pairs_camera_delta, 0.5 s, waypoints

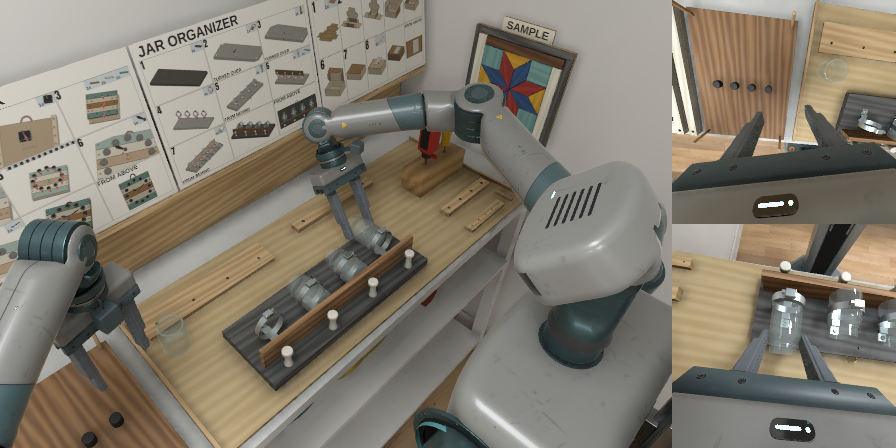R 54 8 1185, 35 88 33, -71 48 -51, 57. L -345 219 796, 0 73 68, 51 -59 63, 77. Base. Camera 887, 0 -73 -68

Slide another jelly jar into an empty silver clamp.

R: position x=+4 y=+2 z=-3 rotation rx=+0.5 ry=-0.6 rz=+0.0 grip=-10 | L: position x=+0 y=+0 z=+0 | base forward=+0 left=+0 turn_left=+0.0
